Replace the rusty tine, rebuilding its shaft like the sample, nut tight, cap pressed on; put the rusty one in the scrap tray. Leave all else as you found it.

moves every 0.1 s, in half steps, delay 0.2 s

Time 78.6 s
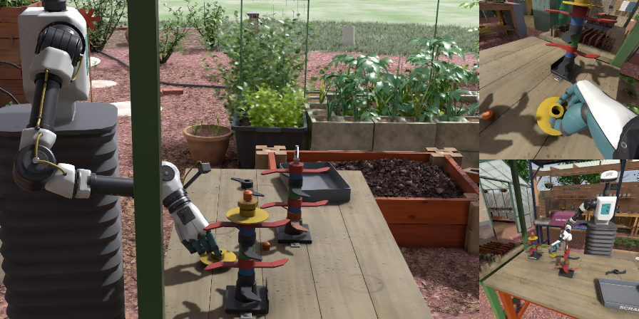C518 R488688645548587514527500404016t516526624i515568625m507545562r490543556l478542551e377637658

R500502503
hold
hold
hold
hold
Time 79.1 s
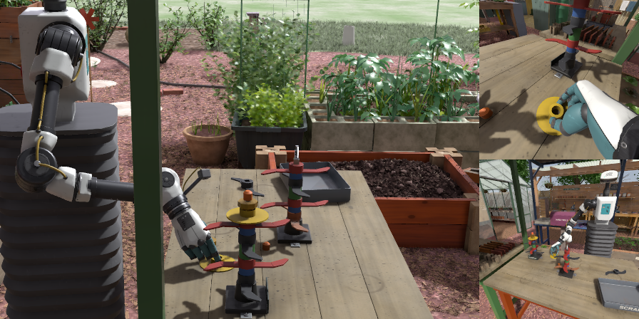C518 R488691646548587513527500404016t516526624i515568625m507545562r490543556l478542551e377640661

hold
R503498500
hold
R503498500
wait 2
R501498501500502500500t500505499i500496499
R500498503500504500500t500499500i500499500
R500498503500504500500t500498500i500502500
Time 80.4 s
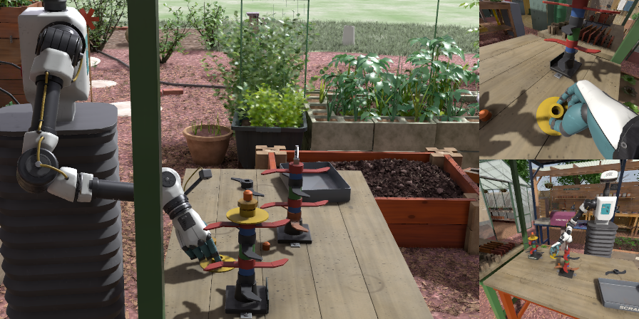C518 R488691645548587513525500403019t516523624i515570625m507545562r490543556l478542551e378641662

Rt499493500i500504500m499500506r500497504l501498506
R503480506t499495500i500502500m500500506r500498504l500500503
R507458507l500500503
R520432520499496499500t500501500m500500503r500500502l500500502
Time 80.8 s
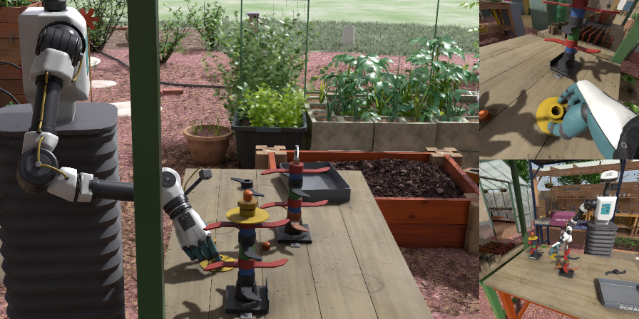C518 R488691645548587513525500403031t515514624i515577625m506544569r490541561l478540555e378641662

R535418533500492500500t500503500r500500502l501499503
R546408544500488500500l501499502
R550404549500486500500t500502500r500500502
R552406550500486500500r500501501
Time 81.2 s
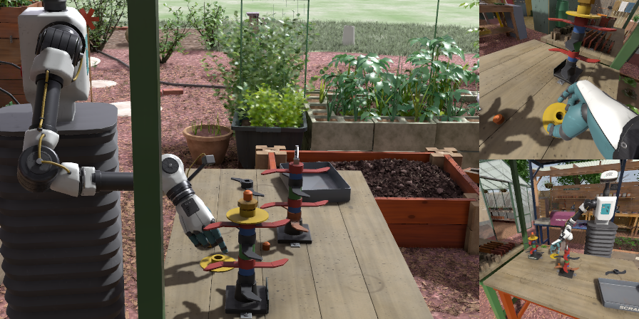C518 R491680648548587514527500404033t515513624i515578625m506544574r490540564l478539559e381638658

R553406552500486500500t500501500
R555410553500486500500
R559414557500486500500
R564422563500484500500
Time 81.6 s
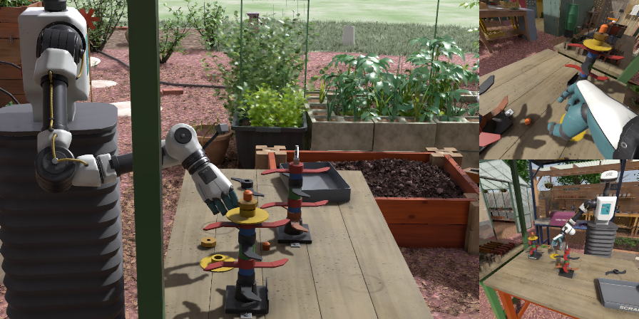C518 R501663657547587518536500407031t515515624i515578625m506544574r490540566l479539560e391639660

R568432567500482500500
R571440570500482500500
R573446572499482499500
R571460570499482499500
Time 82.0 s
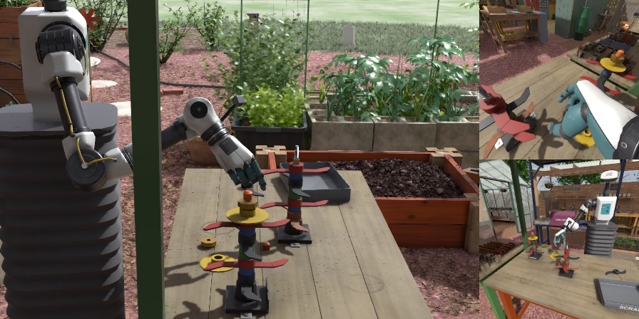C518 R514648669544587523546500411031t515515624i515578625m506544574r490540566l479539560e409644673

R570472566499484499500
R563496556
R553516546500496500500
R538528533
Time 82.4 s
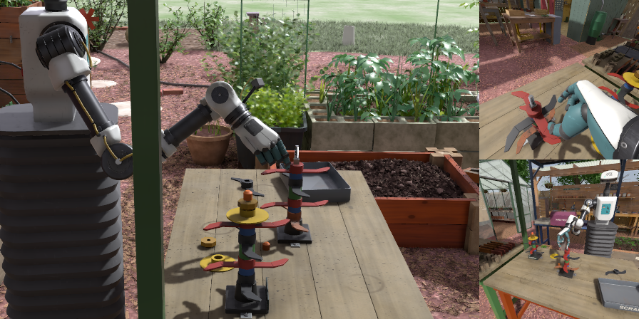C518 R528640682541587528556500417031t515515624i515578625m506544574r490540566l479539560e426643691

R525526520t500503500i500497500
R511520511t500505500i500495500
hold
R497502503t500504500i500496500
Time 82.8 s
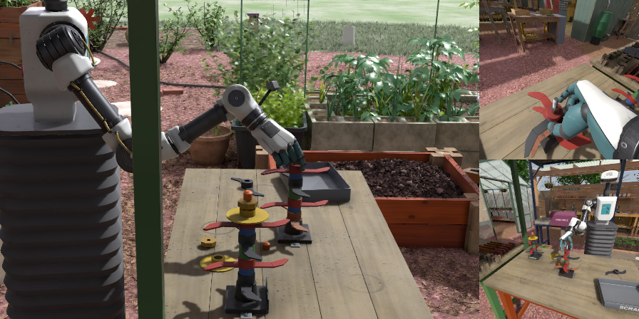C518 R537644689540587529558500418030t515515624i515578625m506544574r490540566l479539560e432641701

Rt500503500i500496500
Rt500503500
Rt500504500i500496500
Ri500501500
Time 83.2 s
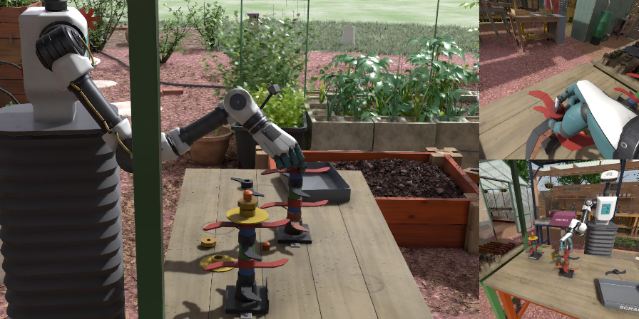C518 R538646689541587529558500418023t515521624i515572625m506544574r490540566l479539560e432642701

Rt500505499i500495499l500500499
Rt501513497i502486497m500500497r500500497l500500498
Rt501520495i502478494l501500497
Ri502480494m500500497r500500497
R496496501t501521494i502479494m500500497r500500497l501501497
Rm500500497r500500497
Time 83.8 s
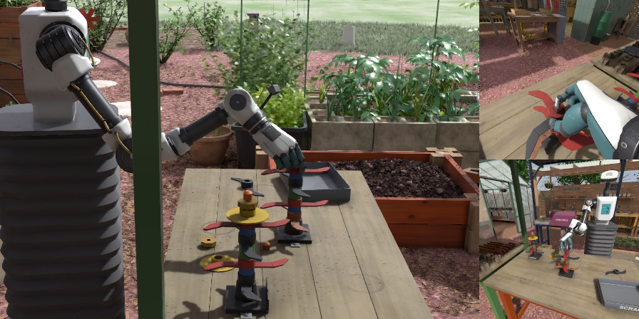C518 R538646690541587529557500418018t515523624i515570625m506544572r490540564l479539558e432642701

Rm500500497r500500497l500500498
R496496501t502520495m500500497r500500497l500500498
hold
Rm500500497r500501497l500501498
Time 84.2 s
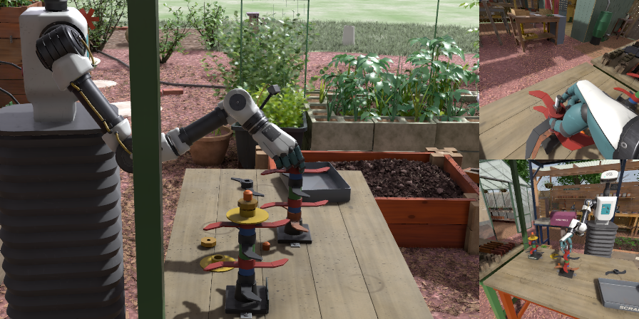C518 R537646690541587529557500418018t515524624i514570625m506544567r490540560l479540554e431642701

R496490501
R496478501
R497458503i504479494m500501498r499501499l500501499
R497436503
R496424501
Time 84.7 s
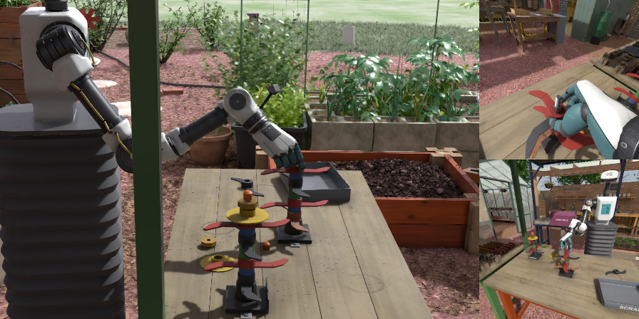C518 R537646689540587529558500418018t515524624i514570625m506544564r490541557l479540552e432642701

R496420501t501520495r500502499
R496422501
R499432501
R499452501
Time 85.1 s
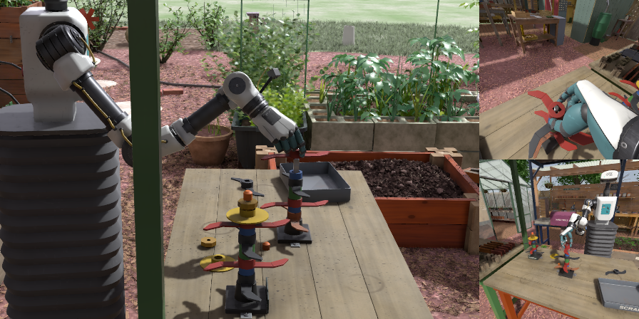C518 R537634689541587529557500418019t515524624i516570625m506545563r490542556l478541551e437638701

R499472501
hold
R496494501t504520494
hold
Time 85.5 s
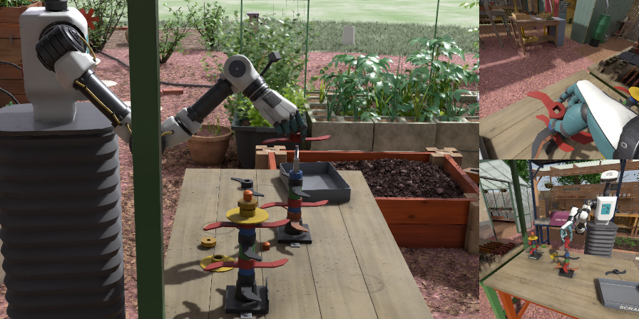C518 R537624689541587529558500418019t514524624i516570625m506545563r490543556l478541551e441634702

R494496503
R487498515500494500500
R476502535500486500500
R460506559501476499500
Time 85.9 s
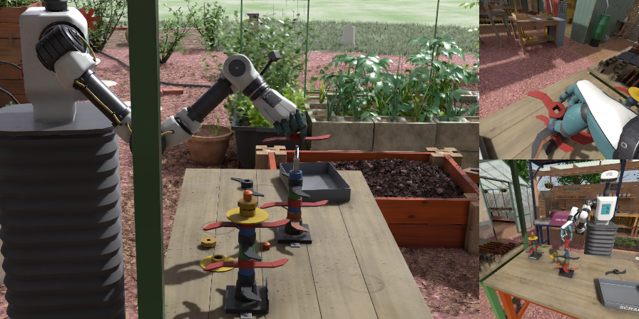C518 R537624689541587529557500418019t515524624i516570625m506545563r490543556l478541551e441634702

R448508579501468499500
R438510588500464500500
R437514593500462500500
R442522587500462500500
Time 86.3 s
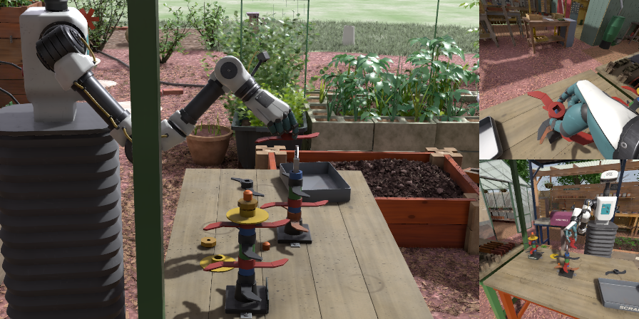C518 R531626699537586534568500427019t515524624i516570625m506545563r490543556l478541551e436639705

R448534579500460500500
R458550563500460500500
R467568549500462500500
R480586531500462500500
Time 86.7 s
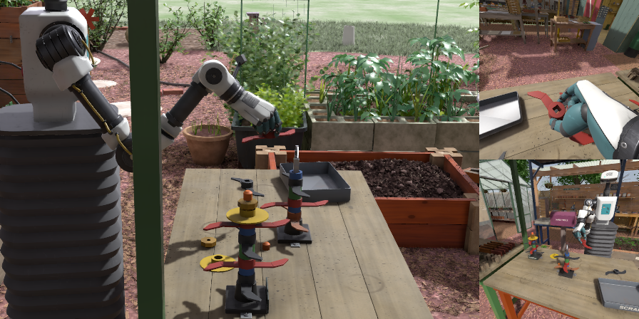C518 R520631716527587542585500447019t515524624i516570625m506545563r490543556l478541551e428645713

R491600517500464500500
R500608506500466500500t504520495
R503610500500466500500
R504612499500466500500
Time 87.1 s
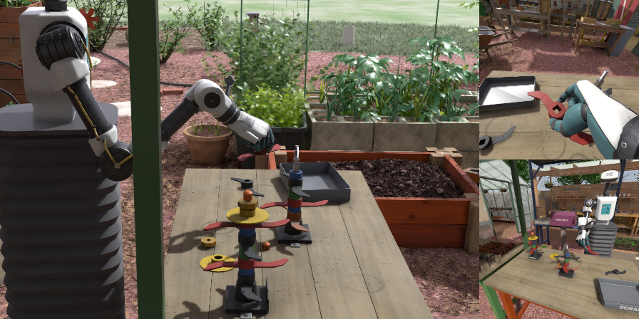C518 R515648724515587547595500470019t515524624i516570625m506545563r490543556l478541551e417651710

R504612499500468500500
R503604500501474499500
R501594499501482499500
R500578500499490499500
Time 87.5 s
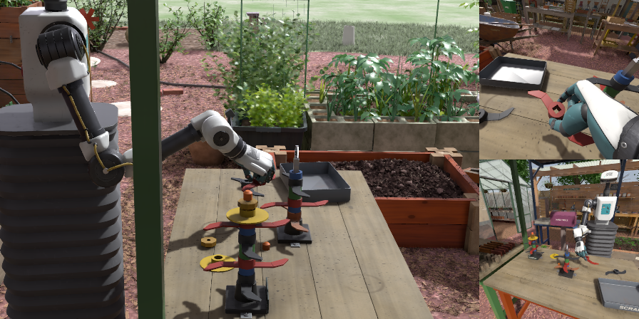C518 R516670724503587550600500493019t516524624i516570625m506545563r490543556l478541551e413652701

R500564500
R499544501
R499528501
R499510501
